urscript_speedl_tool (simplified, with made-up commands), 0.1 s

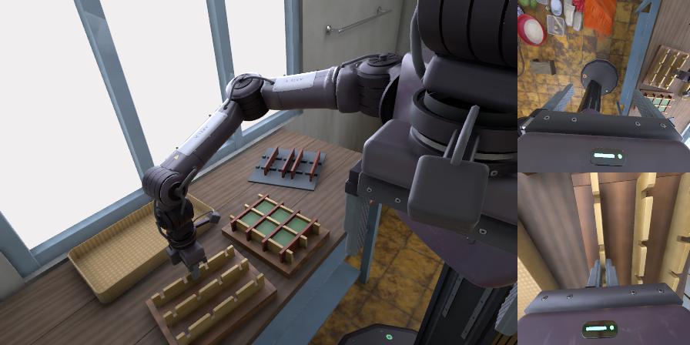R -225 656 518, 0 100 0, 63 0 -77, 7. L 119 229 168, 0 100 0, -75 0 66, 110. Base. Camera 714, -5 57 82, 100 9 0

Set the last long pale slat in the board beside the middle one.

right: speedl(in_tool([-0.004, -0.002, 0.000, 0.00, 0.00, 0.00]), a=5)
right: rq_move(193)
left: speedl(in_tool([0.000, 0.000, 0.000, 0.00, 0.00, 0.00]), a=5)
left: rq_move(0)
set_base([0.000, 0.000, 0.00])
